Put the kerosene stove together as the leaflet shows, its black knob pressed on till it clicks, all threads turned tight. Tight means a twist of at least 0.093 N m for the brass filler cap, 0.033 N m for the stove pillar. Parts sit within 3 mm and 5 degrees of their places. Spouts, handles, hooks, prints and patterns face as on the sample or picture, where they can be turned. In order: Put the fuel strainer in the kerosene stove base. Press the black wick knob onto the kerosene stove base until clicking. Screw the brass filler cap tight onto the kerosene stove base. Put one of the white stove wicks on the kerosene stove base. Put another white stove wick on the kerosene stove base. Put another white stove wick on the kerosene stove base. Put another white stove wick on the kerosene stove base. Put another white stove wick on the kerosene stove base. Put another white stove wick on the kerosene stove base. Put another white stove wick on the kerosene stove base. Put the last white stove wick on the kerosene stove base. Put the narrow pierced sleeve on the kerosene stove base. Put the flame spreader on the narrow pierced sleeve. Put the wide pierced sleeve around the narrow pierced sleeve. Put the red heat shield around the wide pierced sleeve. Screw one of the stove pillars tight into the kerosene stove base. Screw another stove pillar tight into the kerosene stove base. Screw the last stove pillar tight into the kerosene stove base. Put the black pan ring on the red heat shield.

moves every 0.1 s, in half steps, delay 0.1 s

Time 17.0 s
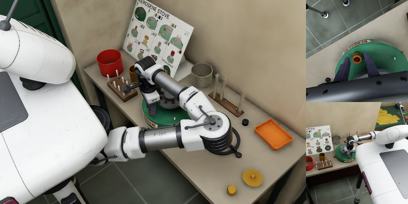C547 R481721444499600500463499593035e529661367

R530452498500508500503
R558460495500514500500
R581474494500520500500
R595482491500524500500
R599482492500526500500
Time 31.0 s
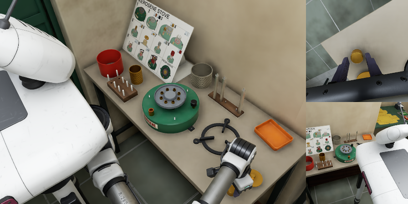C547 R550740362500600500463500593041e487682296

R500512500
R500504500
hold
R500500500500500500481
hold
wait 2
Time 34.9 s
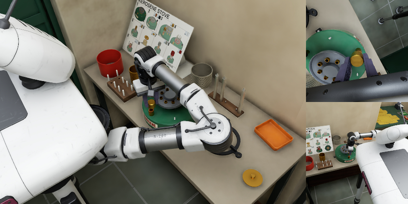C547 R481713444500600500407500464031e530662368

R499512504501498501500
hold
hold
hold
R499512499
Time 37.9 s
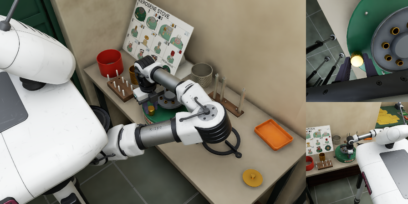C547 R481723444500600500595500530031e526651367

R501506499500610500500
R501506499499610499500e501502501
R501506499499612499500e504512501
R501506499500610500500
R501506499499610499500e500494500
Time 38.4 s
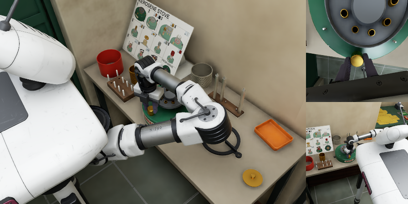C547 R481723444500600500575501434031e526651367

R501506499499610499500e503504500
R501506499500610500500
R501506499500610500500e501508501
R501506499499610499500e503510506
R501506499500608500500
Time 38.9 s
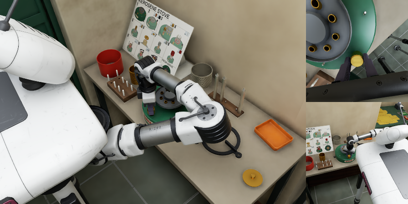C547 R481723444500600500474500404031e527651367

R501506499500592500500
R501506499499572499500
R501506499500542500500
hold
hold
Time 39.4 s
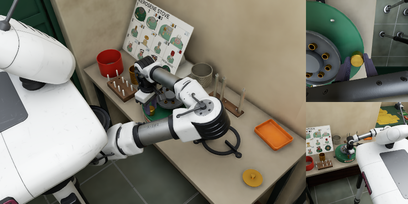C547 R481723444500600500435500424031e525646367

R500502500500500500510
R500498500500496500508
R500498500500474500500
R500498500500446500500e509524503
R501500501500418500500
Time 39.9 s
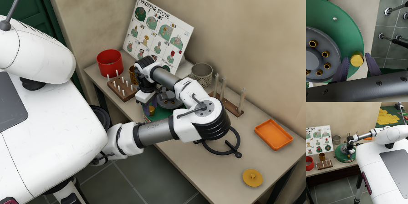C547 R481722444500600500452500412039e526648367

R500500503500400500500
R500500500500392500500
R500500500500390500500e510538504
R500500500500390500500
R500500500500390500500
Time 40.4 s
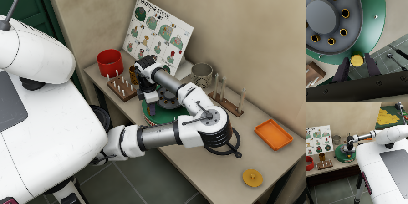C547 R481722444499600500547500412039e529658367

R500500500501390499500
R500502500501390499500e506534506
R500502500499390499500
R500500500500390500500
R500500500500390500500
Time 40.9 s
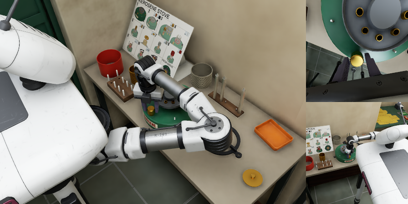C547 R481722444500600500600500506039e530666368

R500500500500390500500e504532504
R499500501500390500500
R500500500500390500500
R500500500499390499500
R500500500499392499500e502526510
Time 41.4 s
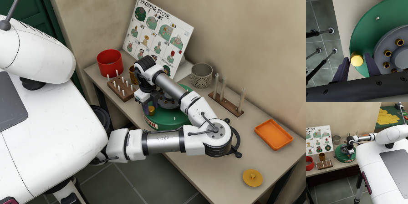C547 R481722444500600500555500583039e531673369

R500500500500392500500
R500500500500390500500
R500500500500390500500e499488499
R500500500500390500500
R501500499499390499500
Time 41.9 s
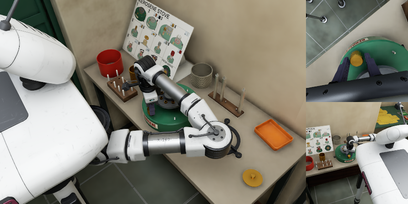C547 R481722444500600501448500586039e531675370

R500502500500390500500
R500500500500390500500e499502501
R500500500499390499500e500478497
R500500500499390499500
R500500500499394501500
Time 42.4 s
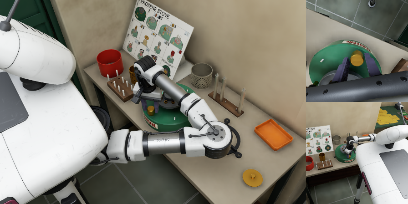C547 R481722444501600500400500510039e531675370

R500500500499408501500
R500500500500430500500
R499500501501460499500
R500500500
R500500500500498500500
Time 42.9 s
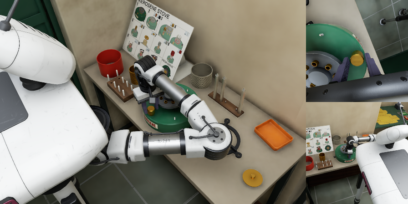C547 R481723444500600500409500458039e531678370

R500500500500500500483
hold
hold
hold
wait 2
R500500500500506500500
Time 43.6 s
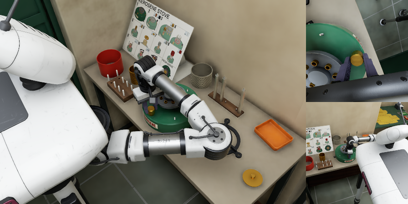C547 R481723444500600500409500458031e531678370

R500500500500528500500
R500500500500556500500
R500500500500584500500
R500500500500602500500
R500500500500608500500
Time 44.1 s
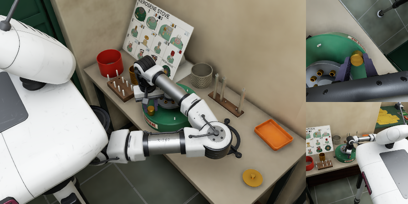C547 R481723444500600500400500505031e531674370

R500500500501610501500
R500500500501612501500
R500500500500612500500
R500500500501612501500
R500500500501612501500
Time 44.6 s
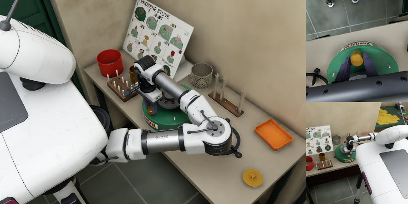C547 R481723444500600500454500589031e530667368

R500500500500610500500
R499500501500610500500
R499500501501612499500
R499500501501612499500
R499500501501610499500
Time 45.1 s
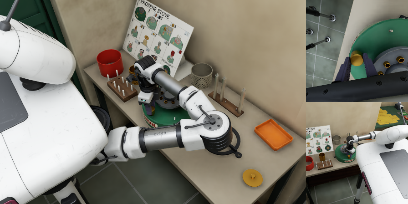C547 R481723444500600500554500584031e529659368

R499500501501610499500
R499500501501612499500
R500500503501612499500
R500500503501612499500e493476499
R501500501501612499500e501504499
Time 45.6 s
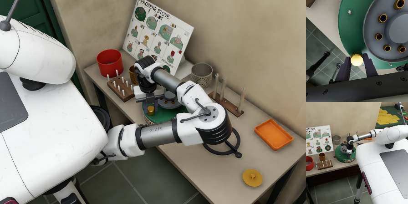C547 R481723444499600500599501485031e526651367

R501500501501610499500
R501500501501610499500e499502504
R501500501500612497500e503508503
R501500501499612499500
R501500501499612499500e501500504
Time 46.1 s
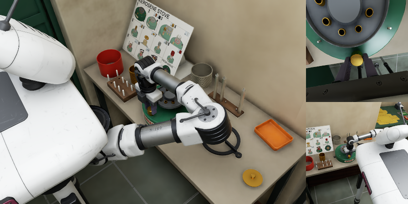C547 R480723444499600500537501407031e526651367

R501500501499612499500e503504503
R501500501499612499500
R503500500499608499500
R503500500500592500500
R503500500500572500500
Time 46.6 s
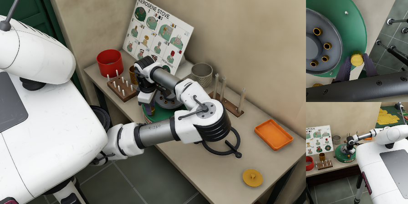C547 R480723444500600501449500414031e525646367

R501500499499540499500e496488501
R501500499499514499500
hold
hold
R501500499500500500510
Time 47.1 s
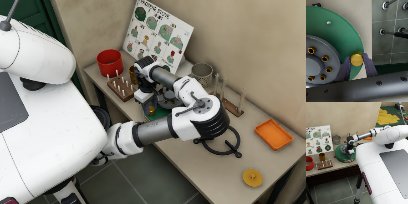C547 R480723445500600501429500430031e524645367

R501500499500500500508
hold
hold
hold
hold
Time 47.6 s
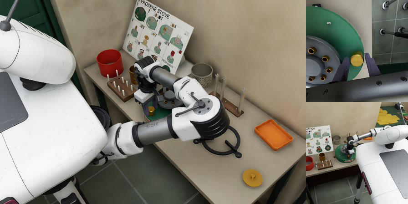C547 R481723444500600501429500430039e524645367

R500500500500494500500
R500500500500472500500
R500500500500444500500
R499500501500416500500
R499500501499398499500
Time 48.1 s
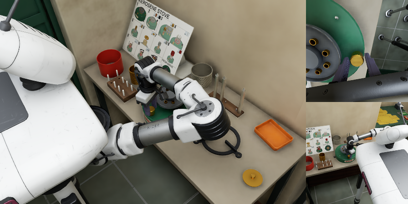C547 R481723444500600500470500404039e526648367

R500500500499390499500e514540505
R500500500500388500500
R501500501500388500500
R500500500500390500500
R500500500500390500500
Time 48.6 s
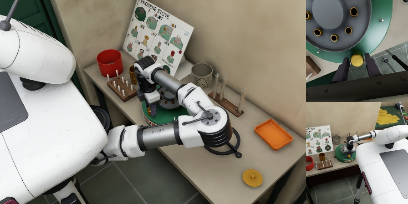C547 R481723444500600500559500420039e529658367

R500500500500388500500e509536503
R500500500500388500500
R500502500500388500500
R500500500500388500500
R500500500500388500500e503528506
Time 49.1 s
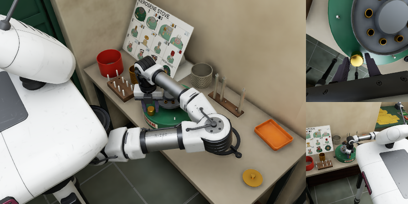C547 R481723444500600500599500511039e530666368

R500500500499390499500
R500500500500390500500
R500500500500388500500e504532501
R500500500500388500500
R500500500500388500500
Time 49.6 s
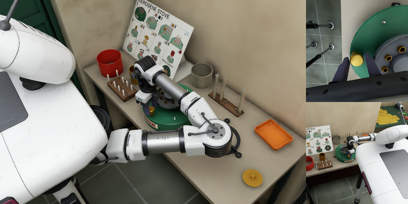C547 R481723444500600500530500595039e531674369

R500500500500390500500
R500500500500390500500
R500500500499388499500e501500501
R500500500499388499500e500484500
R500500500500388500500
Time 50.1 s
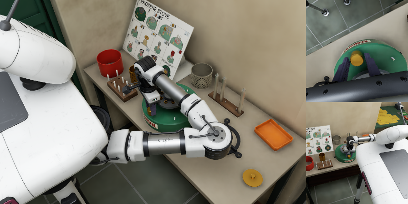C547 R481723444500600500433500574039e531675370

R500500500500388500500
R500500500500388500500
R500500500500388500500e499488499
R500500500500392500500e497480500
R500500500499408499500
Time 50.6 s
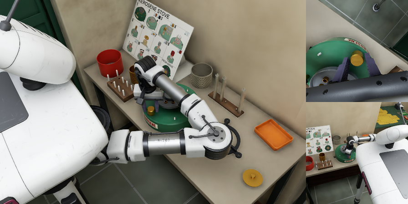C547 R481723444500600500401500490039e531675369

R500502500500428500500
R500500500500460500500
hold
R500500500500498500500
R500500500500500500483
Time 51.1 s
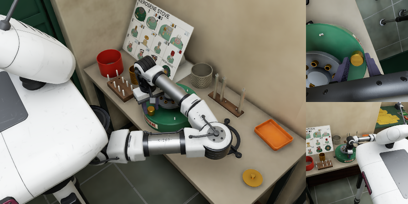C547 R481723444500600500410500457039e531677370

R500500500
hold
hold
R501500501500504500500
R500500500500528500500
R500500500500556500500
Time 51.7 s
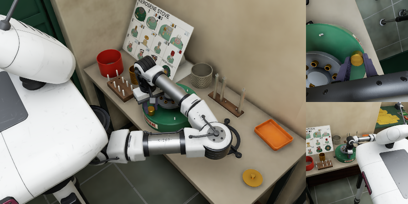C547 R481723444500600500406500465030e531676370

R500500500500584500500
R500500500500602500500
R500500500500610500500
R500500500500610500500
R500500500500610500500
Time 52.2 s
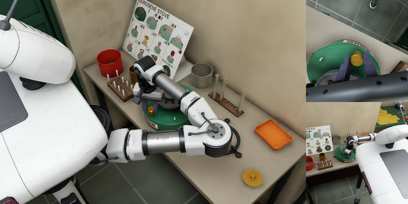C547 R481723444500600500415500553030e531670369

R500500500500612500500
R500500500500612500500
R500500500500612500500
R500500500500612500500
R500500500501610499500
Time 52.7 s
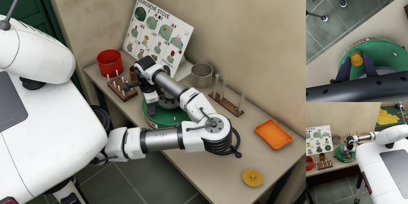C547 R481723444500600500494500600030e530663368

R500500500501610499500
R500500500500612500500
R500500500500612500500
R500500500501612499500
R500500500501612499500
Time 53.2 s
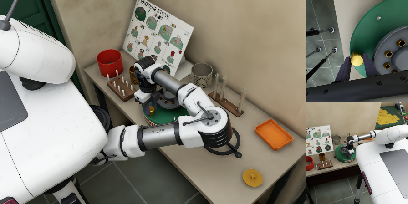C547 R481723444500600500588500547030e528654367

R500500500500610500500
R501500501500610500500e499500501
R501500501501612499500e501508501
R501500501501612499500e499496501
R501500501500612500500e501504501
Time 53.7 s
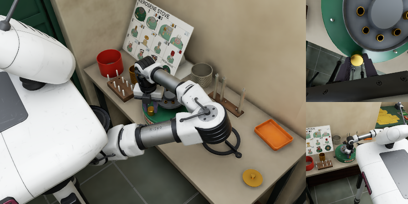C547 R481723444500600500585500447030e527651367

R501500501500612500500
R501500501500612500500e499500501
R501500501499612499500e503508503
R501500501499610499500
R501500501500610500500
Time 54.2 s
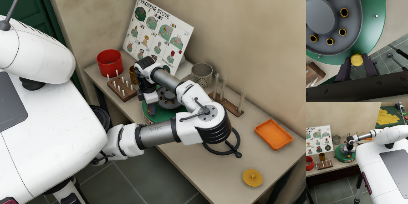C547 R481723444500600500497500400030e526650367

R501500501500608500500e494488503
R500500500499594499500e504510504
R500500500500572500500
R500500500500540500500
R500500500500514500500
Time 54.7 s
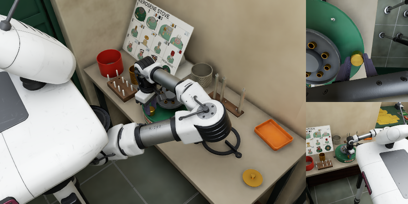C547 R481723444500600500431500427030e526648367

hold
hold
R500500500500500500510
R500500500500500500509
hold
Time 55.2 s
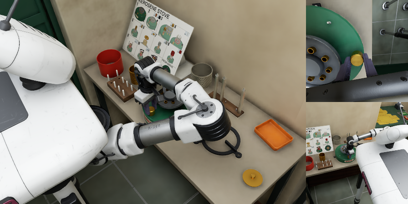C547 R481723444500600500429500429037e526648367

hold
R501500499500484500500
R500500500500458500500
R500500500500430500500e509528503
R501500501499406499500
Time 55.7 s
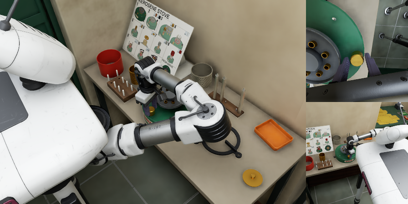C547 R481723444500600500453500412039e527651367

R501500501500394500500
R500500500500390500500
R499500499500388500500e510538501
R500500500500388500500
R500500500500388500500
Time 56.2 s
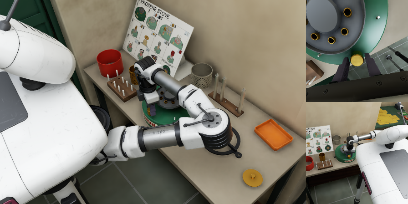C547 R481723444500600500551500414039e529661367

R500500500500388500500
R500502500500388500500
R500500500500388500500e504534507
R499500501500388500500
R500500500500390500500
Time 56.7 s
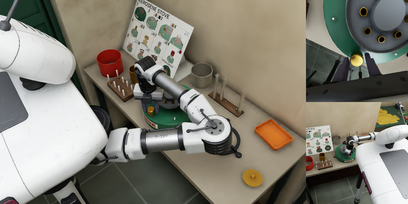C547 R481723444500600500599500512039e531669369

R500500500500390500500
R500500500500388500500
R500500500500388500500
R500500500500388500500e503528503
R500500500500388500500
